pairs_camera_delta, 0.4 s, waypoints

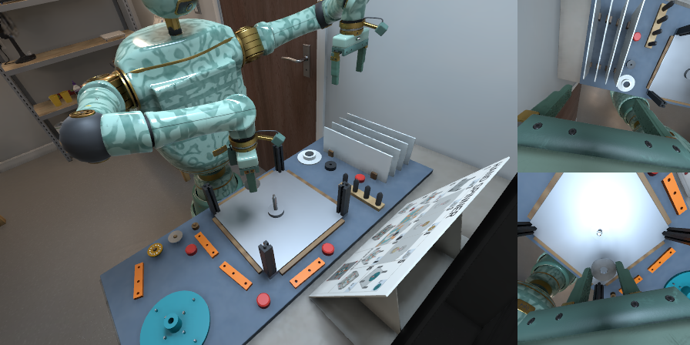R -19 25 722, 12 75 65, 14 63 -76, 43. L 282 -313 836, 13 75 65, -78 49 -40, 110. Base. Camera 1452, -13 -75 -65

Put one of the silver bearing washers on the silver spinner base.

R: position x=+59 y=+21 z=+25 rotation rx=-0.2 ry=+0.4 rz=-0.5 grip=-10 | L: position x=+0 y=+0 z=+0 rotation rx=-0.1 ry=+0.0 rz=+0.0
